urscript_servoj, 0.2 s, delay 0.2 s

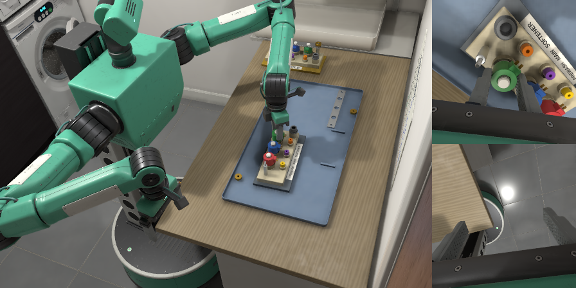R joints 140 71 -120 120 -68 98 -134, 440 -372 246, 0 0 -100, 0 -100 0, 110. L joints 103 44 -104 117 -84 80 -64, 507 169 86, 1 -1 -100, 70 -72 1, 35. Torso joints 579. Base. Camera 956 -796 1161, -42 56 -72, 86 49 -12
servoj([2.4455, 1.2424, -2.0901, 2.0947, -1.1873, 1.7168, -2.3332]) # right
rq_move(0) # right
servoj([1.7946, 0.7632, -1.8197, 2.0377, -1.4730, 1.4040, -1.1231]) # left
rq_move(174) # left
set_torso([0.579])
set_base([0.000, 0.000, 0.0000])

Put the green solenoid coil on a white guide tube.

servoj([1.7910, 0.7621, -1.8213, 2.0351, -1.4752, 1.4028, -1.1248]) # left
rq_move(151) # left
